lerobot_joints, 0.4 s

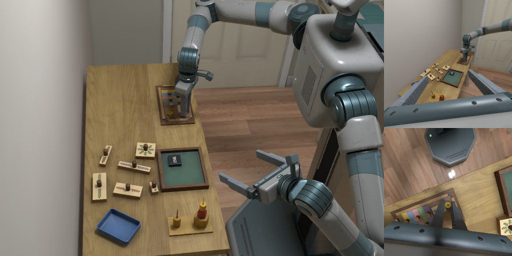R joints 69 47 -85 122 -108 88 -77, 492 -216 42, 0 0 -100, 49 87 0, 19. L joints -8 53 44 133 -65 79 -23, 409 339 327, 45 -79 -40, -85 -52 5, 128. Torso joints 755. Base. Camera 719 1203 1319, -13 -71 -69, -99 13 6
{"right_j1.pos": 69.0, "right_j2.pos": 47.2, "right_j3.pos": -84.9, "right_j4.pos": 121.6, "right_j5.pos": -107.8, "right_j6.pos": 88.4, "right_j7.pos": -76.9, "right_grip.pos": 14, "left_j1.pos": -8.1, "left_j2.pos": 53.0, "left_j3.pos": 44.2, "left_j4.pos": 133.0, "left_j5.pos": -64.5, "left_j6.pos": 79.4, "left_j7.pos": -22.9, "left_grip.pos": 100, "t1.pos": 755.1, "forward.pos": 0.0, "left.pos": 0.0, "turn_left.pos": 0.0}

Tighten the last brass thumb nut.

{"right_j1.pos": 64.9, "right_j2.pos": 46.6, "right_j3.pos": -79.5, "right_j4.pos": 121.4, "right_j5.pos": -108.9, "right_j6.pos": 92.1, "right_j7.pos": -17.7, "right_grip.pos": 11, "left_j1.pos": -8.1, "left_j2.pos": 53.1, "left_j3.pos": 44.2, "left_j4.pos": 133.0, "left_j5.pos": -64.5, "left_j6.pos": 79.4, "left_j7.pos": -22.8, "left_grip.pos": 100, "t1.pos": 754.2, "forward.pos": 0.0, "left.pos": 0.0, "turn_left.pos": 0.0}
